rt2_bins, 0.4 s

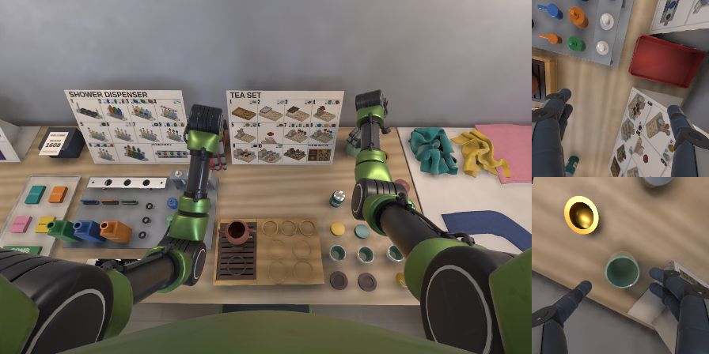R 699 -379 903, 0 0 -100, -61 79 0, 79, tips 0 -49 145, 12 47 147, -12 47 146. L 583 158 992, 0 0 -100, 99 14 0, 126, tips 0 75 145, 12 -74 146, -12 -74 146. Base. Head 0 62. Camera 99 -1 1694, 47 0 -88, 0 -100 0

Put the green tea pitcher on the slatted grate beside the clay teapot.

0 125 129 102 126 130 128 94 128 128 128 128 128 128 128 128 128 128 128 128 128 128 128 0 128 128 128 128 128 128 128 128 128 128 128 128 128 128
